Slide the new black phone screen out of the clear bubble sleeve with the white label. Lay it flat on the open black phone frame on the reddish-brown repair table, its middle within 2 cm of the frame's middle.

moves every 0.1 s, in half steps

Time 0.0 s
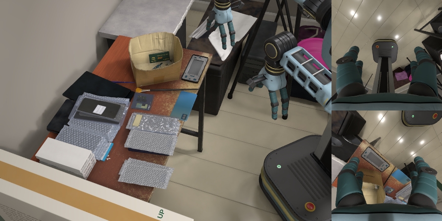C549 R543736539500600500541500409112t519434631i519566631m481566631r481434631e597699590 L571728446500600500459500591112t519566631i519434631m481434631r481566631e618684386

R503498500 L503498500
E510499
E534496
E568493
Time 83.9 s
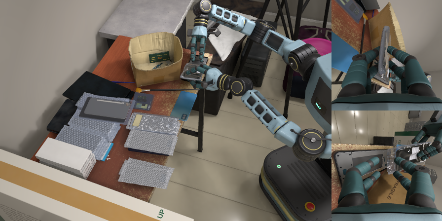C549 R521772549486557419490418444030t519477631i519523631m481523631r481477631e598774589 L514761512422523558508412547003t519507632i519487633m481488633r481507631e607762424

R499514484 L503518506496506501500
R499514484502498500500 L503518506496506501500
R500514486 L503518506496506501500
R500508490500498500500
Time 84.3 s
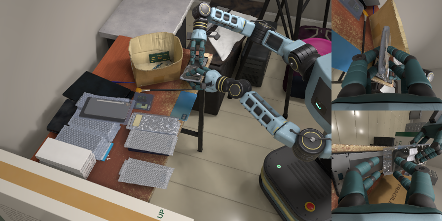C549 R521775546487558419491418443030t519477631i519523631m481523631r481477631e598775588 L514764513424525561510413548003t519507632i519487633m481488633r481507631e607762424

L504506501
hold
hold
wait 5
Lt499489495i500518492m500518492r500487494
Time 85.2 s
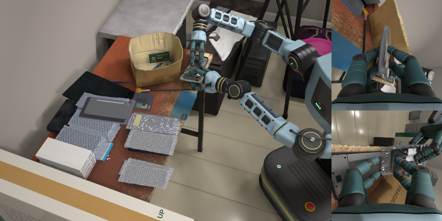C549 R520776546487557419491418443030t519477631i519523631m481523631r481477631e598775588 L514765514425525561511413549003t519507632i519487633m481488633r481507631e607763424

Lt499496497i500511495m500511495r500494497
Lt499505498i500502497m500501497r500504499
Lt500509499i500497498m500496499r500508500
Lt500509500i500495499r500508500
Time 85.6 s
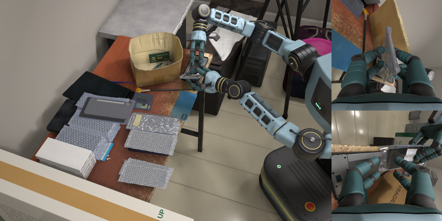C549 R520776546487557419491418443030t519477631i519523631m481523631r481477631e598775588 L514765514425525561511413549009t519513631i519487631m481486631r481512631e607763424

Lt500506500i500495500m500495500
Lt500502500i500498500m500498500r500503500
hold
Lm500501500
hold
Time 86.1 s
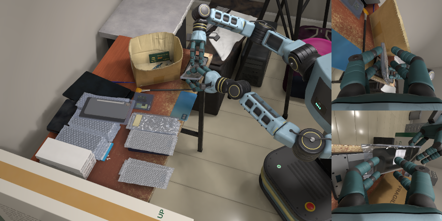C549 R520776546487557419491418443030t519477631i519523631m481523631r481477631e598775588 L514765514425525561511413549017t519517631i519484631m481483631r481516631e607763424

hold
hold
hold
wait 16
L501494492
